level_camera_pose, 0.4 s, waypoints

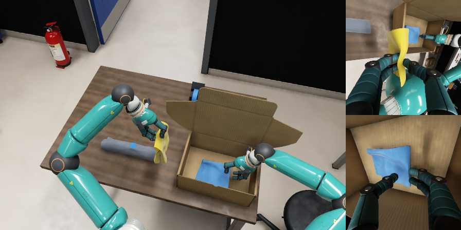R 261 1117 517, -34 94 9, 90 35 -25, 22, tips 0 -20 146, 12 19 147, -12 19 146. L -42 876 554, 48 87 -11, 85 -49 -18, 0, tips 0 6 142, 12 -11 146, -12 -11 146. Base. Camera 1184, 1 80 60, 100 -1 0
R565779379466594509590535475022t500500500i500500500m500500500 L490719389548587489585451482000t500500500i500500500m500500500 B500500500

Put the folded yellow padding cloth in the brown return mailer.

R564773380471595508592530474022 Lt500482490i500519491m500517491
